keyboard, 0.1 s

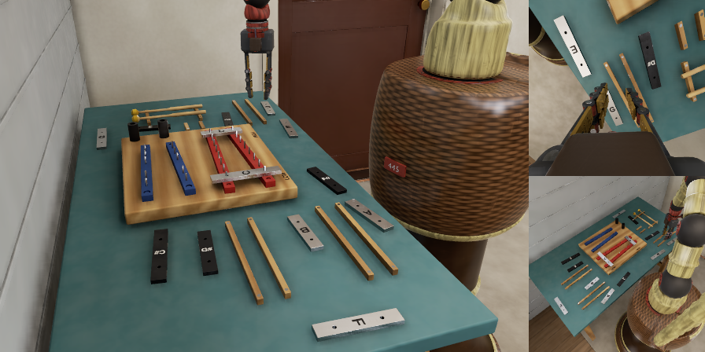R -22 404 1354, 0 100 -2, -99 1 14, 36. Base. Camera 488, 0 46 89, 100 1 0

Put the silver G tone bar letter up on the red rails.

> d7 f6 w18 q5
